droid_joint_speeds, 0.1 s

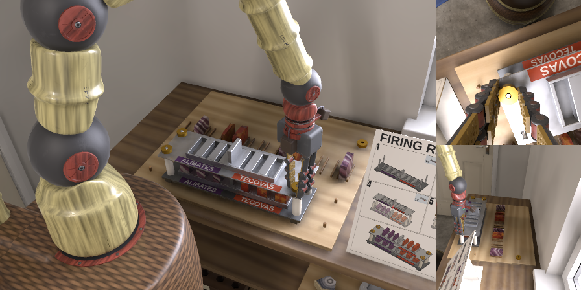R joints 33 14 45 98 0 23 166, 427 -261 132, 0 0 -100, 33 94 0, 27. Torso joints 324. Base. Camera -388 -516 956, 67 38 -63, 44 -90 -8

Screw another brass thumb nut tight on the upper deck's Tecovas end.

[0.00, 0.00, 0.00, 0.00, 0.00, 0.00, 0.00, 0.72, 0.000, 0.000, 0.000, 0.00]
